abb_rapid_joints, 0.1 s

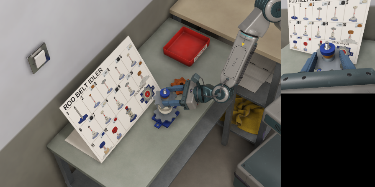R joints -28 40 44 120 -140 60 -42, 421 511 145, 76 55 -35, 59 -81 0, 58. Torso joints 454. Camera -399 1219 1621, 49 -35 -80, -64 -76 -6
MoveAbsJ [-28.4,39.5,43.8,119.7,-139.6,59.6,-41.7], vmax, fine, tool0;
g_MoveTo 57.9;
Set_torso [454.3];

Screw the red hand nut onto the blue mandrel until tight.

MoveAbsJ [-28.9,38.7,44.1,120.2,-137.7,60.5,-41.8], vmax, fine, tool0;
